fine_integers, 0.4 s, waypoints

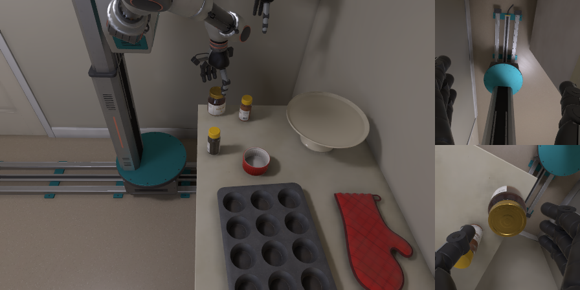R 365 -309 1047, 0 0 -100, -50 87 0, 80, tips 0 -50 144, 23 47 146, 0 47 146, -23 47 146. L 558 -4 1144, 0 0 -100, 0 -100 0, 126, tips 0 76 145, 23 -74 147, 0 -74 147, -23 -74 147. Base. Camera 315 -1198 1713, 5 66 -75, 100 -3 4
36541,-30861,104742,8078,-30314,-15,7953,0,-4979,14441,2303,4744,14649,0,4744,14649,-2303,4744,14649,55836,-425,114410,-31411,-3,-5,12610,0,7575,14486,2303,-7408,14653,0,-7408,14653,-2303,-7408,14653,0,0,0

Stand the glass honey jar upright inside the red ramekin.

36882,-30701,101373,8214,-30377,30,7008,0,-4668,14439,2303,4495,14647,0,4495,14647,-2303,4495,14647,55862,-399,114402,-31415,-5,0,12610,0,7575,14486,2303,-7408,14653,0,-7408,14653,-2303,-7408,14653,9,0,1
